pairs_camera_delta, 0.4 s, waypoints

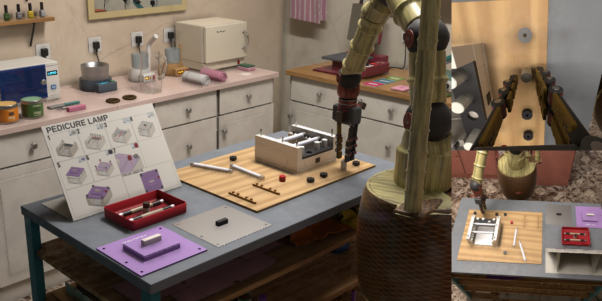R 420 13 2419, 0 95 32, 69 24 -69, 32. Base. Camera 844, 0 -95 -31

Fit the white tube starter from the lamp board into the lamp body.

position x=+0 y=+21 z=+6
